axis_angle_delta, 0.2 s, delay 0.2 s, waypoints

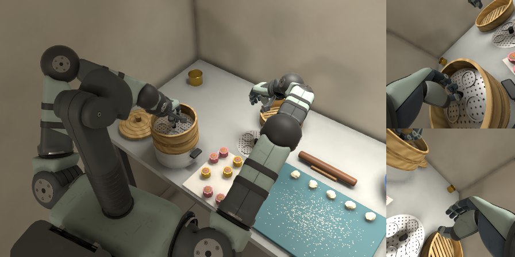R 661 -99 160, 6 12 -99, 50 86 13, 30, tips 12 18 104, 18 60 105, 3 61 105, -11 61 102. L 490 131 154, 2 5 -100, -98 -18 -3, 11, tips 12 -26 105, 20 -48 105, 6 -52 106, -8 -35 48. Base. Camera -239 -384 1022, 60 36 -72, 45 -89 -7

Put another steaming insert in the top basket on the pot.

right position: 0.1 0.1 0.0; rotation: 0.82 -0.04 0.57 0.6; gripper: 3.0; thumb: 0.0 0.0 0.0; index: 0.0 0.0 0.0; middle: 0.0 0.0 0.0; ring: 0.0 0.0 0.0
left position: 0.0 -0.1 0.3; rotation: -0.26 0.55 -0.79 0.5; gripper: 2.2; thumb: 0.0 0.6 0.0; index: 0.0 -0.9 0.0; middle: 0.0 -0.6 0.0; ring: 0.0 0.1 0.2
base: 0.0 -0.1 0.0
